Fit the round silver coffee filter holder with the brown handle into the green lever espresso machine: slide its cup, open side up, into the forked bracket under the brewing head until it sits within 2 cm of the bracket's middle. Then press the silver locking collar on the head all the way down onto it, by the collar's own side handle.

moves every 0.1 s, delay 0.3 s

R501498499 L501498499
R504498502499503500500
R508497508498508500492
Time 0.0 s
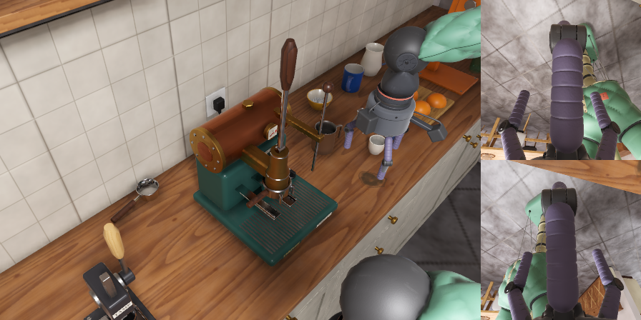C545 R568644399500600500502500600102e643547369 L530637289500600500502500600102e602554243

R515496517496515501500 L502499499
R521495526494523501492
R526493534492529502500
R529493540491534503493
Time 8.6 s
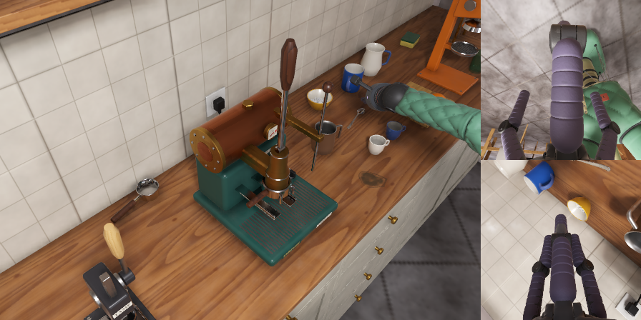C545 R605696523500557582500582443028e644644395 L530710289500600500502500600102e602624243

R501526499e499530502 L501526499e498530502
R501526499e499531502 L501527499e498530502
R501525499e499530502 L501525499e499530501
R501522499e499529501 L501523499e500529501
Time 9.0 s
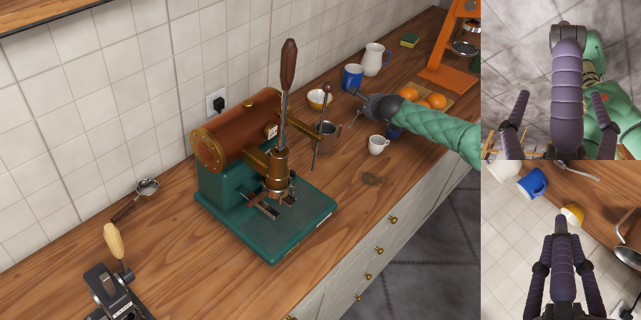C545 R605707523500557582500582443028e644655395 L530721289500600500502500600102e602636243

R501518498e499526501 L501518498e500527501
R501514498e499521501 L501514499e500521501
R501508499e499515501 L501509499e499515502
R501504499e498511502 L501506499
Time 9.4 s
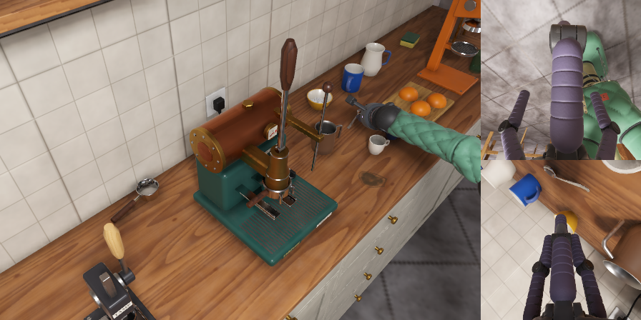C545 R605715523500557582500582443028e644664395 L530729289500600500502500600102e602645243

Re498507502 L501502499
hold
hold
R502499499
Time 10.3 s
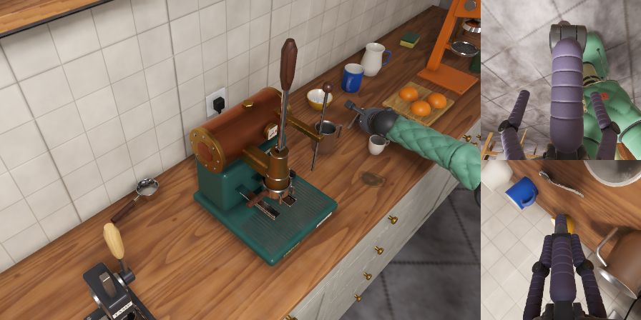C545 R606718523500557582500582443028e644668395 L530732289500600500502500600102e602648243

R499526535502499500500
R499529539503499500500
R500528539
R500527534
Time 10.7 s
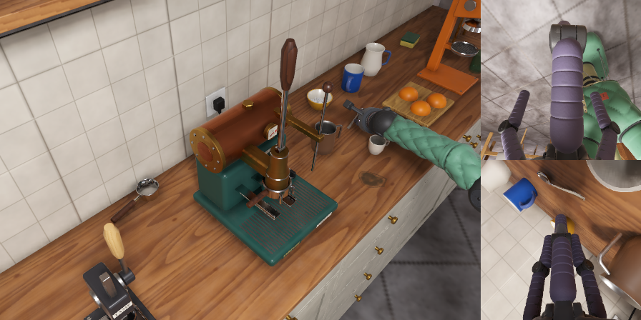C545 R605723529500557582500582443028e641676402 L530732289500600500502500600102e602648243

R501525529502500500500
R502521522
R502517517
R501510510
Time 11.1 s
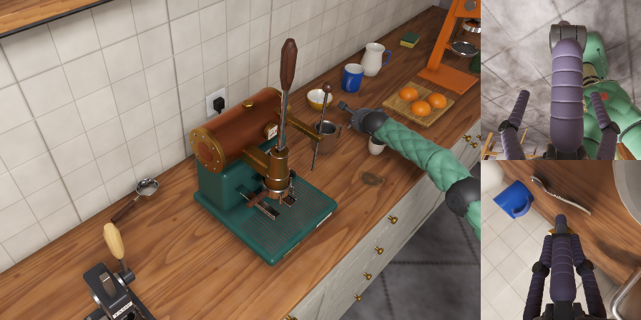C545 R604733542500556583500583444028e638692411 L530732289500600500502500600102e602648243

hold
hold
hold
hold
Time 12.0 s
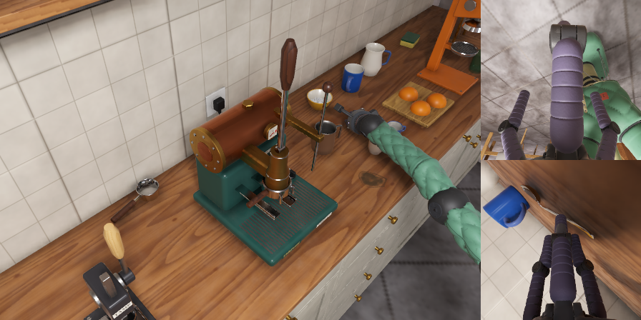C545 R605739548500555584501584445028e636703415 L530732289500600500502500600102e602648243

hold
hold
hold
R501499497
R501501497
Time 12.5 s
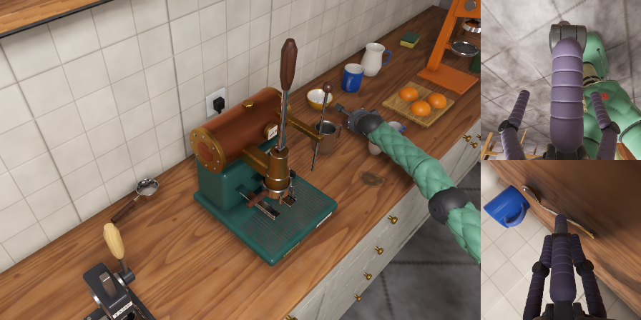C545 R605739548500555584501584445028e636703415 L530732289500600500502500600102e602648243

R501502497
hold
R502500498
hold
R502500498
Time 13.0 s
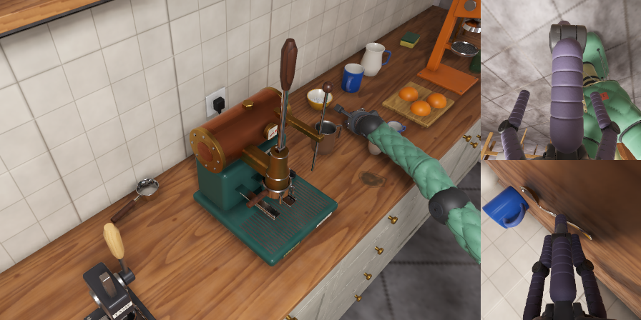C545 R605740548500555584501584445028e636703415 L530732289500600500502500600102e602648243

R501500498
R501500498
R501500498
R501501498
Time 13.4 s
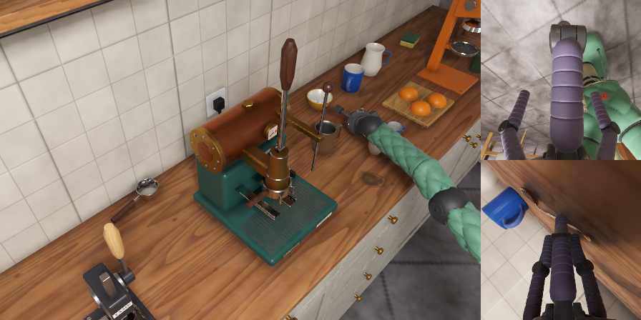C545 R605740548500555584501584445028e636703415 L530732289500600500502500600102e602648243

hold
R501498498
hold
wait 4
R502499498500500501493
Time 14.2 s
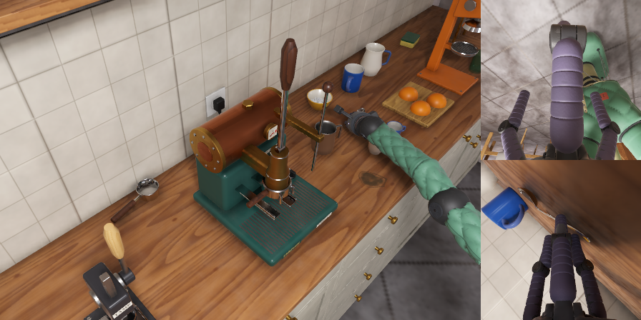C545 R605741548500555584501584445027e636703415 L530732289500600500502500600102e602648243

R502499498500500501488
R502500498
R501500498500500500473
R501499498
R501500498
hold
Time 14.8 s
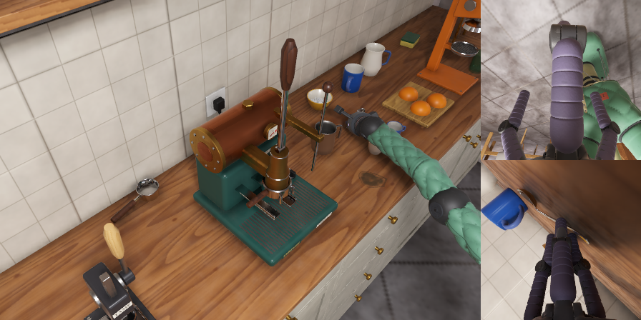C545 R605741548500555584500584445003e636703415 L530732289500600500502500600102e602648243

hold
hold
R501499496
R502500494498501500500
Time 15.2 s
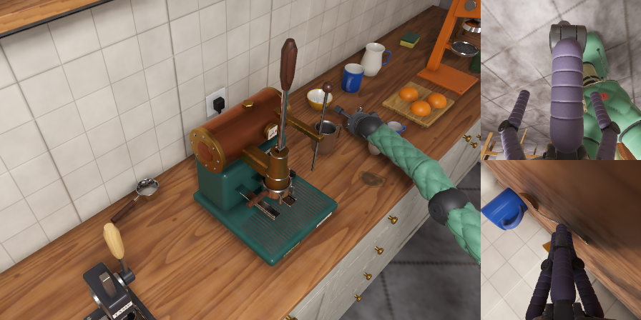C545 R605741548500555584500584445002e636704415 L530732289500600500502500600102e602648243

R501501491496501500500
R502503488494502500500
R502504485492502500500
R502503483491502500500
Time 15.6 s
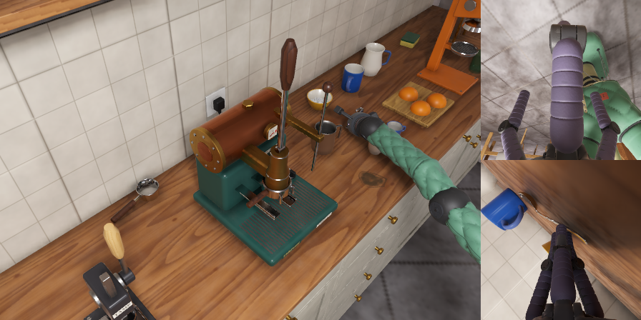C545 R605741547500556583500583444002e636703414 L530732289500600500502500600102e602648243

R501503483491502500500
R501503482491503500500
R501503482491503500500
R502504481491503500500
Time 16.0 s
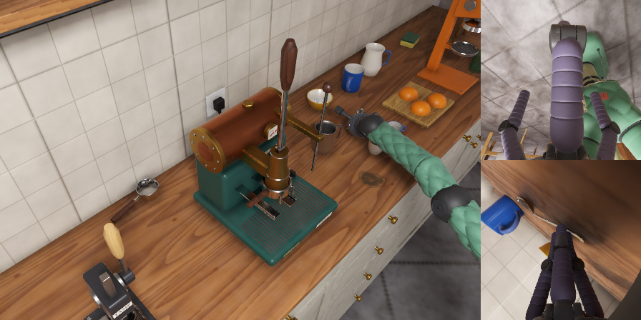C545 R605742543502562579498579438002e636700414 L530732289500600500502500600102e602648243

R502504480490503500500
R502504479490503500500
R502504479490502500500
R500504479490501500500
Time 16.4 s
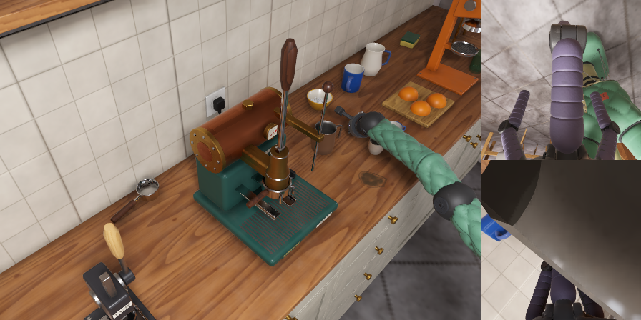C545 R605742538504569572495572431002e636695413 L530732289500600500502500600102e602648243

R499504479490499500500
R498504480490497500500
R497504481491495500500
R496504482491494500500
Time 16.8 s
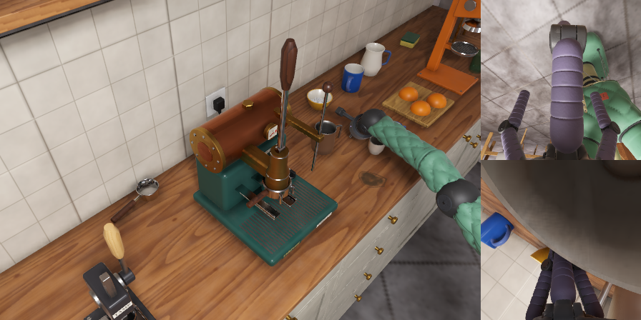C545 R605742532505576565494565424002e636691411 L530732289500600500502500600102e602648243

R496504481492493500500
R496504481492493500500
R496504480493492500500
R496503480493491500500
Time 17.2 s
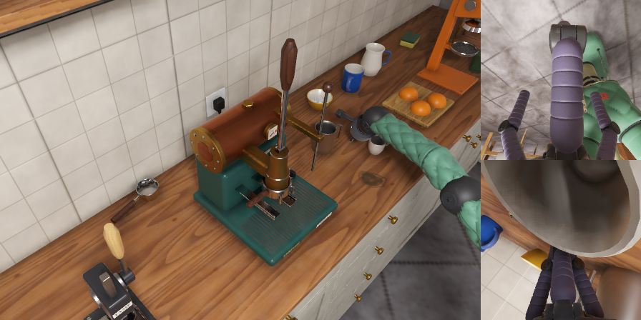C545 R604742526501581558499558419002e637687410 L530732289500600500502500600102e602649243

R496503479494490500500
R496504479495490500500
R496504478497489499500
R497503478497489499500
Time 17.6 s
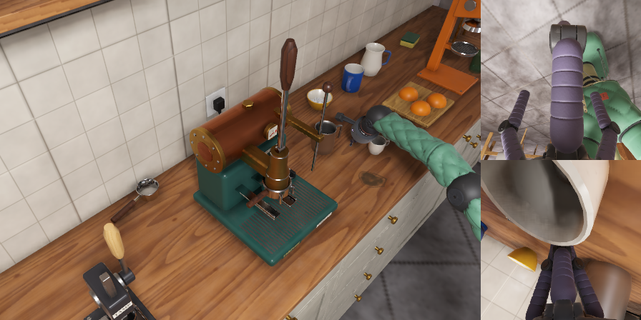C545 R602742521496585552507553415002e639682408 L530732289500600500502500600102e602649243

R497503476498489499500
R498503475498489500500
R498503474499488500500
R498503472499488500500
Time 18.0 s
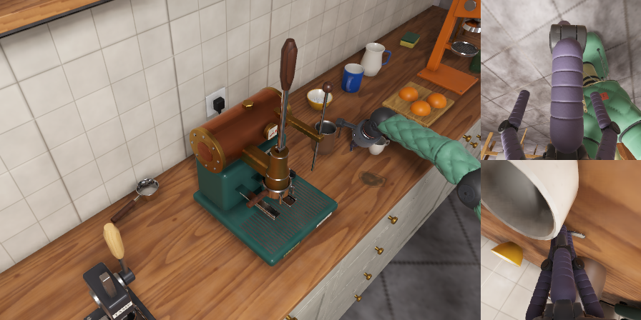C545 R601742514490586550517551415002e642674405 L530732289500600500502500600102e602649243

R499503471500488500500
R499502469501488500500
R501502469501488501500
R503502470501488501500
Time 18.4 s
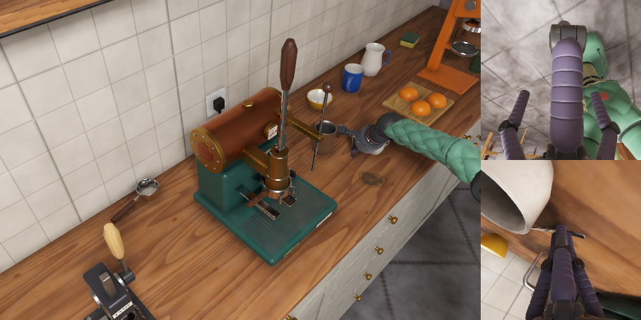C545 R600742506484586548528551419002e645666400 L530732289500600500502500600102e602649243

R505502473501488501500
R508502474501488500500
R510502476501487500500
R512502476501487500500
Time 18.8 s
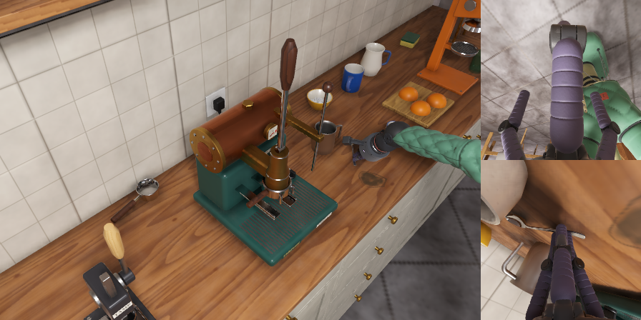C545 R600742498477585548537553424002e648661395 L530732289500600500502500600102e602649243

R513502477500488501500
R515502478500488501500
R516502479500488501500
R517502480501488501500
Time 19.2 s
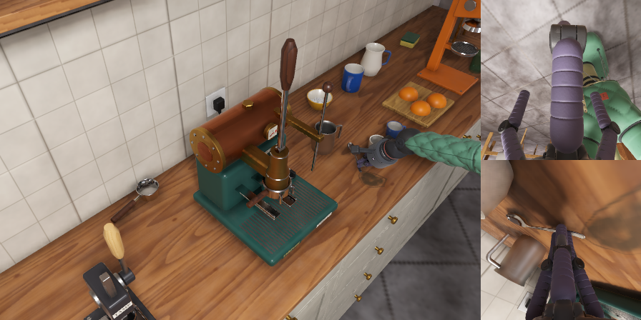C545 R603742490469583546548555431002e653654389 L530732289500600500502500600102e602649243

R517502481501488500500
R516502482501488500500
R515502484500489500500
R512502486500491501500
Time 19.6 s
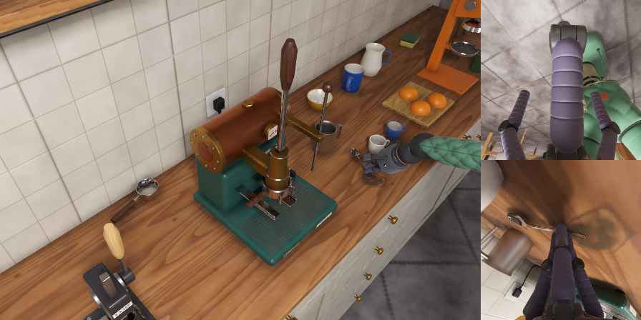C545 R607742484463582543554557438002e656652385 L530732289500600500502500600102e602649243

R509502490
R506502493500496500500
hold
hold
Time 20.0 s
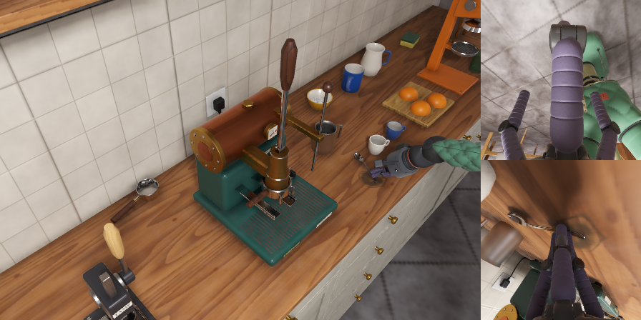C545 R612742480457582539561558445002e659650382 L530732289500600500502500600102e602649243

hold
hold
R499495502
R497493505
R492492511
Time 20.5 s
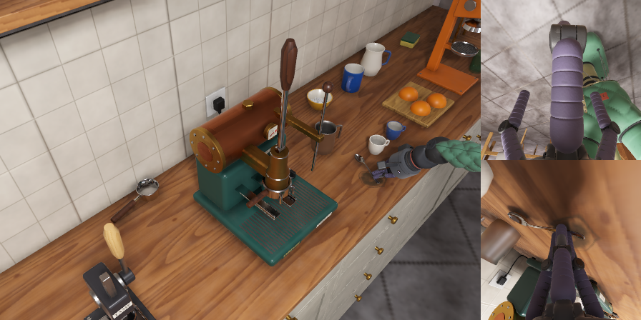C545 R612742479456581538562558447002e660650382 L530732289500600500502500600102e602649243

R489493516
R489496517
R492500515
R495501509
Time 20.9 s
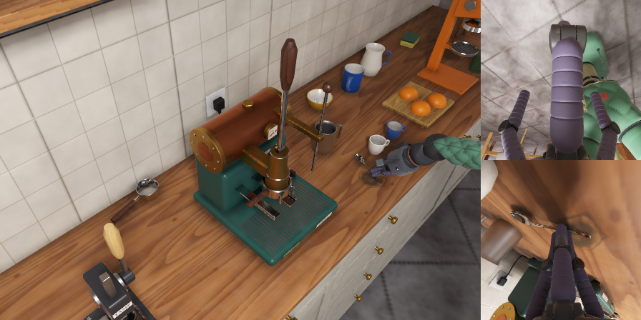C545 R610740482457582537562557446002e659651384 L530732289500600500502500600102e602649243

hold
hold
hold
hold
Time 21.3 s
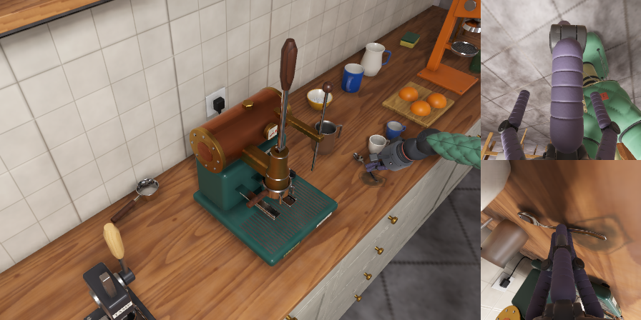C545 R608741486457582538562557447002e658653387 L530732289500600500502500600102e602649243

hold
hold
hold
R501501499
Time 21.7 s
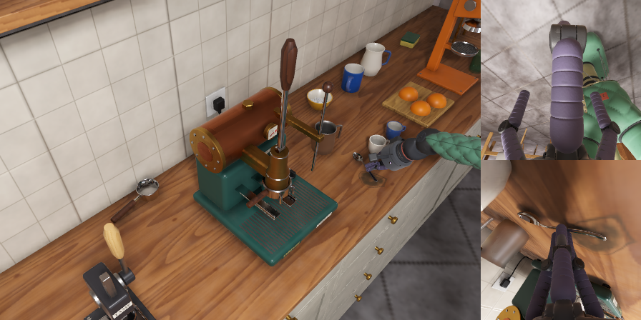C545 R608741486457582538562558447002e658653387 L530732289500600500502500600102e602649243

hold
R502502499
R504502497500498500500
R506502494500496500500
R509502490499493500500
R512502488499491500500
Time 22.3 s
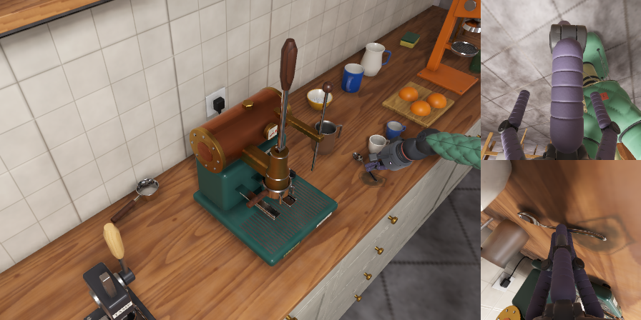C545 R608741486456582538562558447002e658653387 L530732289500600500502500600102e602649243

R515502486499490500500
R516502485499489499500
R517502485499489499500
R518502485499489499500
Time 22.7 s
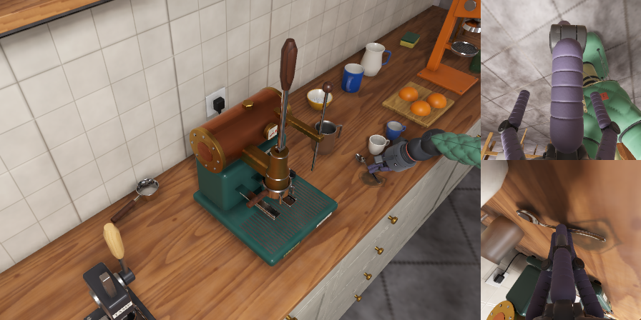C545 R610741484453581535566558452002e659653386 L530732289500600500502500600102e602649243

R518502486499489500500
R519502486500489500500
R519502486500489500500
R520502486499489500500
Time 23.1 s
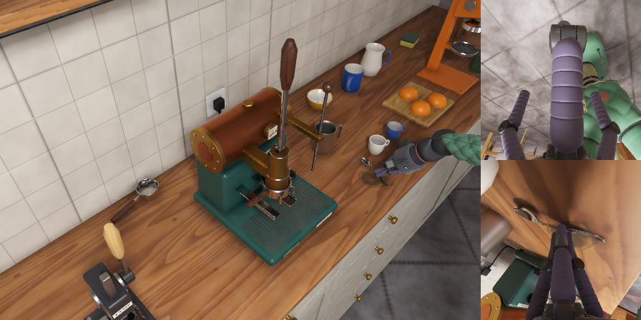C545 R615741480450582528571558460002e661652385 L530732289500600500502500600102e602649243

R521502486499490499500
R522502487499490499500
R523502488500490499500
R523501489500491500500
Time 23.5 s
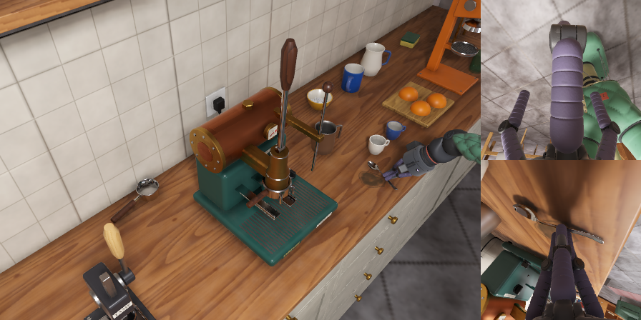C545 R622741475446582521576558470002e664652384 L530732289500600500502500600102e602649243

R520501490499492500500
R516501492499494500500
R510501494
R506501496500498499500
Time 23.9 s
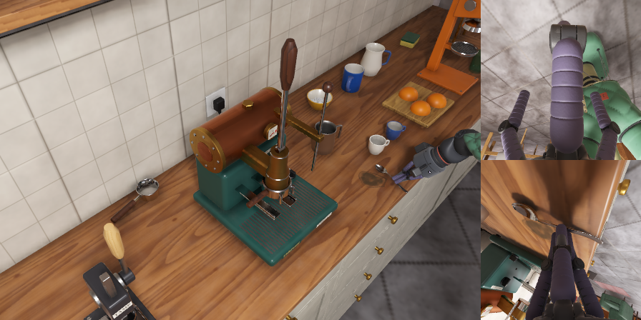C545 R629741472444582516579558478002e666652384 L530732289500600500502500600102e602649243

hold
hold
hold
R501501498500499500500
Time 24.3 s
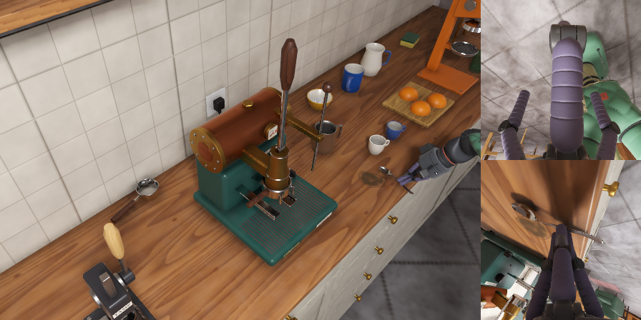C545 R631741471444582514580557480002e666652384 L530732289500600500502500600102e602649243

hold
R502501498500498500500
R502500497500497500500
R503501497500497500500
R503501497500496500500
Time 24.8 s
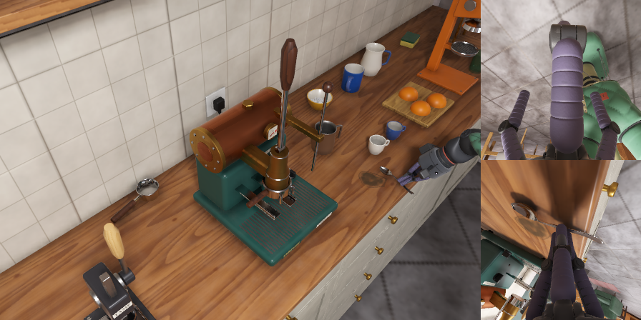C545 R631741471444582513580557481002e666652384 L530732289500600500502500600102e602649243

R503500497
R503500497499496500500
R503501497500496500500
R503501497500496500500
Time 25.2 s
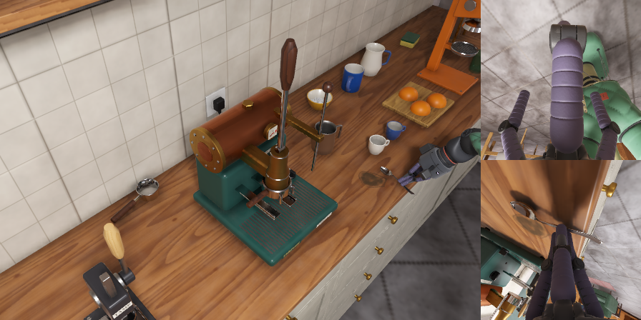C545 R632741471444582511580558485002e667652385 L530732289500600500502500600102e602649243

R503501497500497500500
R503500497500497500500
R503500497500497500500
R503501497500496500500
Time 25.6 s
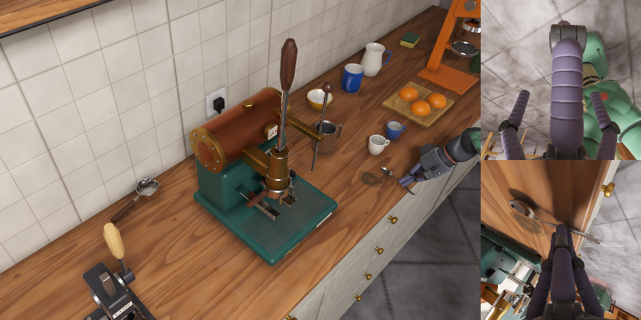C545 R632741470443582509581558488002e667653386 L530732289500600500502500600102e602649243

R503501497500496500500
R503501496500496500500
R503501497500496499500
R502500497
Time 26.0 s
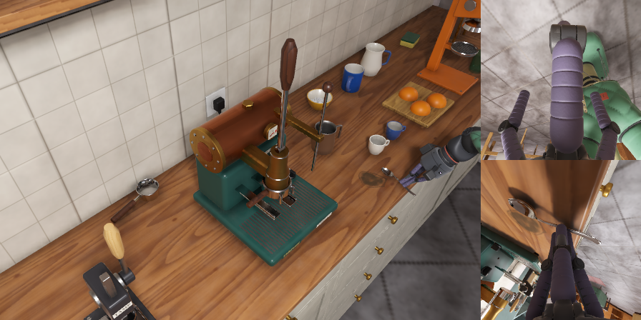C545 R633741470443582506581558491002e667654387 L530732289500600500502500600102e602649243

R502500497500497500500
hold
hold
hold
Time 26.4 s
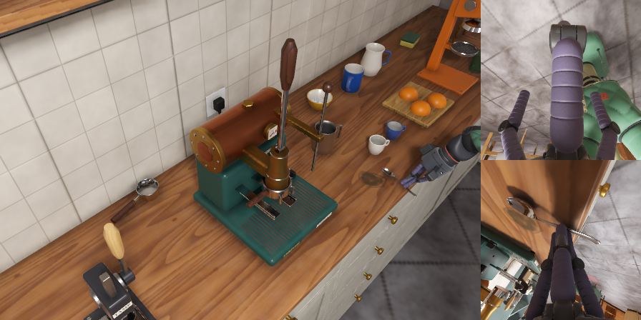C545 R633741469443582504582557494002e667654387 L530732289500600500502500600102e602649243

R504491495499503502500
R507484491497508505510
R510479487493517509505
R511481485488525512507
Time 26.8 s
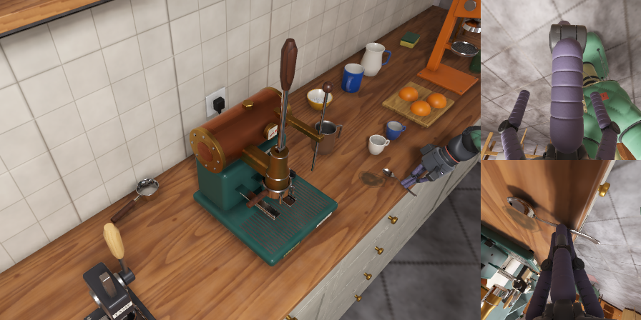C545 R633741469442582504581558494002e667654387 L530732289500600500502500600102e602649243

R511488485483531515500
R510493486479534516510
R509497486477535518500
R509499486476536519512
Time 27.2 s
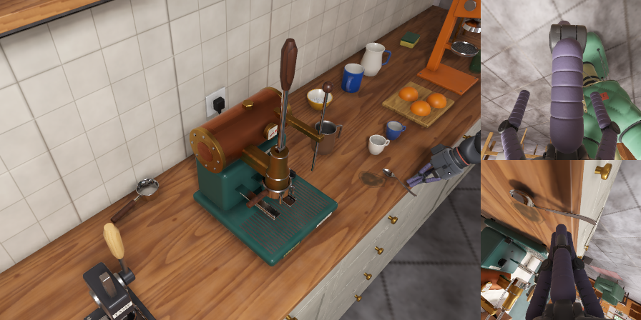C545 R637736464435575510569565468004e669649381 L530732289500600500502500600102e602649243

R509501486475535520500
R509501486475535521504
R509502486475533522500
R509502487474533523503
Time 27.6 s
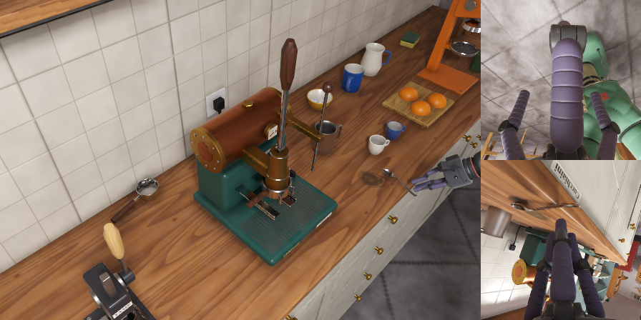C545 R639735460426564520534562429016e670647377 L530732289500600500502500600102e602649243

R508502488474531525500
R508502489473531526500
R507503490473529527500
R506503492473528527505
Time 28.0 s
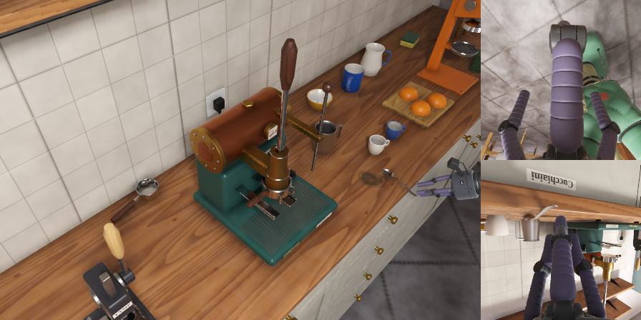C545 R642737456421552532488540409023e671647374 L530732289500600500502500600102e602649243

R505503493473527529500
R505503494473526530500
R505504495473525531500
R504504496474524532500
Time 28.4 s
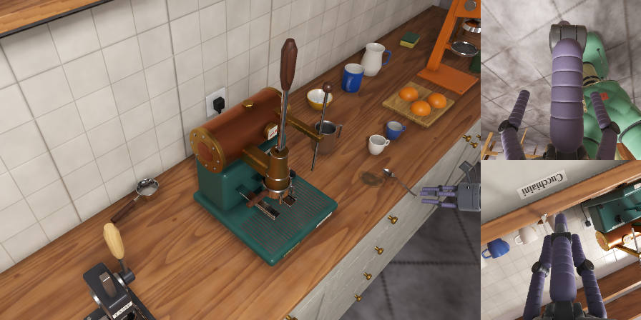C545 R643738454419540543455506411028e672647374 L530732289500600500502500600102e602649244

R503505497474522533500
R503505497474521534503
R503506498475520535500
R502505499475519536504
